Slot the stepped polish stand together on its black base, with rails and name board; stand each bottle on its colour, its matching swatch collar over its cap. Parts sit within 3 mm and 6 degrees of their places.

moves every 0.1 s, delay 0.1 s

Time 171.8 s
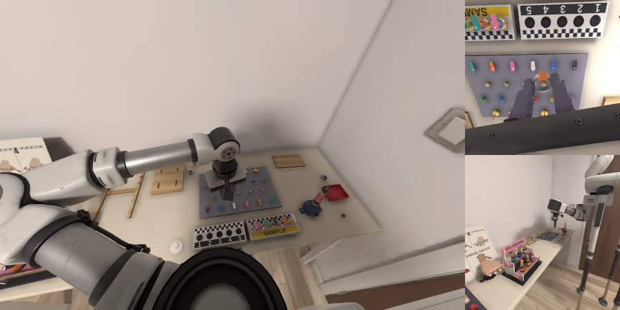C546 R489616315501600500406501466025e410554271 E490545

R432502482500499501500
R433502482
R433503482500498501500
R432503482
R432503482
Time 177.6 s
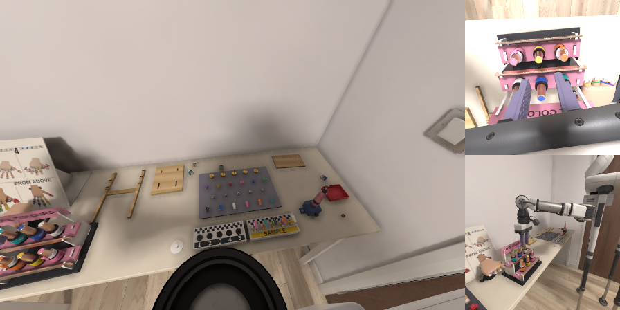C546 R344608279500600501405500470035e408564219 E490545

R564507526500522499500e507508480
R565507526501522499500
R565507525501521499500
R565506525500521499500
R565506526500522499500
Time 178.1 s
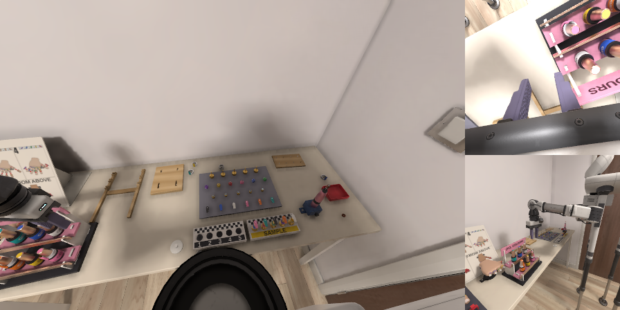C546 R377610291500600500400500507035e411565209 E490545

R565507527500522499500
R565507526500521499500
R565506526501521499500
R565506526501522499500
R565506525500522499500
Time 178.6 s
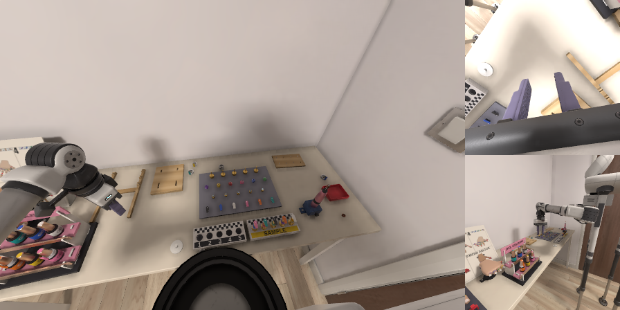C546 R410614304500600500410500544035e409566214 E490545

R565506525500521499500e490504537
R565506525500521499500
R565506524500521499500
R565506523500521499500
R565506522501521499500
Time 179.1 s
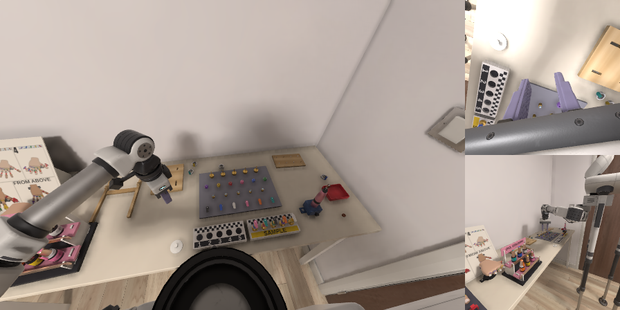C546 R443616316500600499433501574035e404566233 E490545

R565506521501521499500
R565506520500521500500
R565506519500522500500
R565506519500522500500
R566506519500521499500e524503570
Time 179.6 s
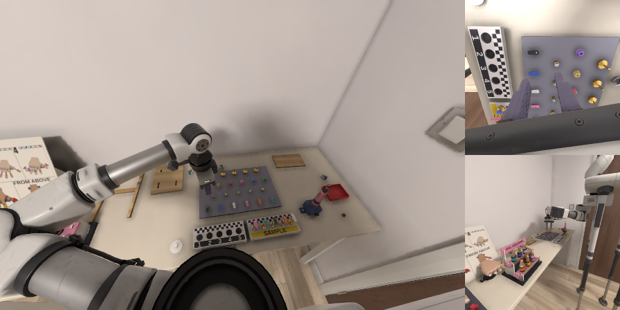C546 R477620326500600499467500594035e407564266 E490545

R566506518500521499500e531504569
R566507517500521499500e538503566
R566506516501521500500e543502562
R566506515501521500500
R566506515500521500500
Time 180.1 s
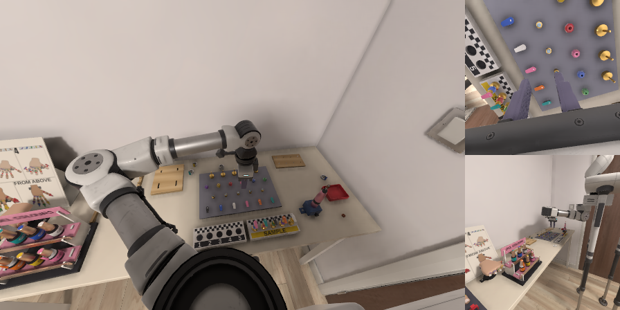C546 R514624336500600499508501600035e430566307 E490545

R566507515500521499500
R566507515500521499500
R566506514501522500500
R566506515501522500500
R566506515501521500500
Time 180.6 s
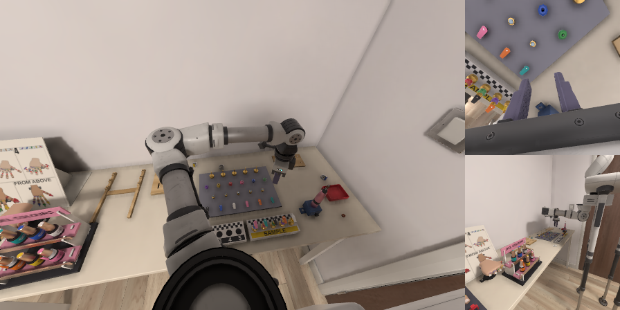C546 R545627343499600499541501591035e454567324 E490545

R566506516500521499500
R566506515501521499503
R565507515501521499500
R565507516501521500500
R565506517501521500500
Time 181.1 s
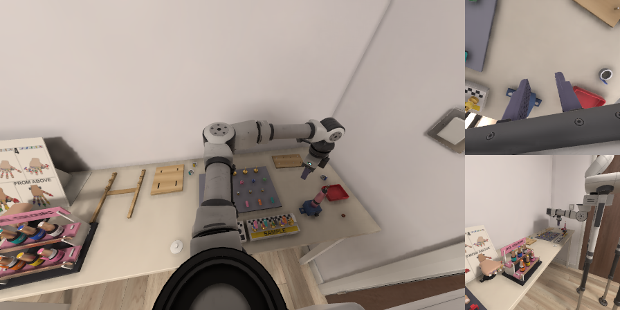C546 R580630350499600499572501569038e488570334 E490545

R565507516501521500500
R564508516501521500500
R552513513501518499500
R533520509501511499500
R514521506500505499500
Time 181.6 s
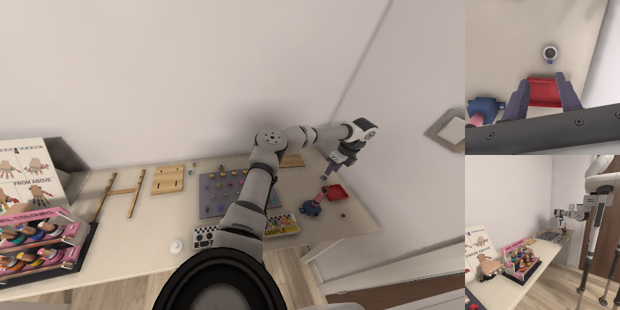C546 R610635357499600500591501540038e524573329 E490545

R504512504
R500503502
R500499501501500500500
hold
R500500500
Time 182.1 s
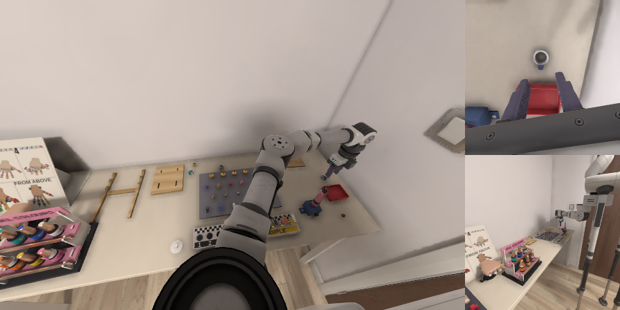C546 R613639358500600500592500538038e529577327 E490545

hold
R499503501
R496515508
R494529514500500500496
R494533513
R497528507
